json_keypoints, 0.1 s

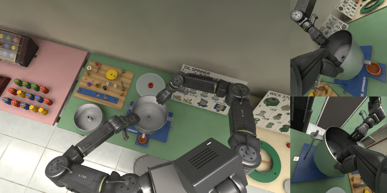R 460 -75 1023, -2 0 -100, -43 90 0, 0, tips 12 36 103, 18 45 105, 3 44 105, -11 48 101, -23 49 91. L 378 125 1023, 0 -1 -100, -34 94 0, 0, tips 13 -35 104, 18 -43 106, 3 -43 105, -11 -46 102, -22 -49 91. Base. Camera 152 162 2055, 34 -12 -93, -26 -96 3
{"right": {"points": [462.4, -74.3, 1142.5, 464.6, -83.7, 1022.5, 456.0, -65.6, 1022.6], "thumb": [12.5, 36.3, 103.4], "index": [17.6, 44.7, 104.7], "middle": [3.1, 44.2, 105.1], "ring": [-10.7, 47.5, 101.1], "little": [-22.8, 49.4, 91.3]}, "left": {"points": [378.3, 125.9, 1143.1, 374.3, 134.7, 1023.1, 381.1, 115.9, 1023.1], "thumb": [12.9, -35.0, 103.7], "index": [17.7, -43.0, 105.6], "middle": [3.0, -43.2, 105.4], "ring": [-10.5, -46.3, 101.9], "little": [-22.4, -48.7, 91.2]}, "base": [0.0, 0.0, 0.000]}

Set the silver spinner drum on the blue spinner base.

{"right": {"points": [462.9, -73.8, 1123.6, 465.1, -83.5, 1003.5, 456.4, -64.9, 1003.6], "thumb": [17.6, 72.5, 78.2], "index": [15.6, 20.9, 90.2], "middle": [4.8, 30.3, 96.5], "ring": [-9.7, 43.1, 99.7], "little": [-23.0, 46.8, 90.6]}, "left": {"points": [378.5, 126.8, 1123.7, 374.3, 135.7, 1003.7, 381.2, 116.8, 1003.7], "thumb": [19.9, -74.3, 74.6], "index": [14.8, -15.6, 88.8], "middle": [4.5, -28.5, 96.6], "ring": [-9.8, -42.8, 100.5], "little": [-22.2, -46.5, 90.6]}, "base": [0.0, 0.1, 0.000]}
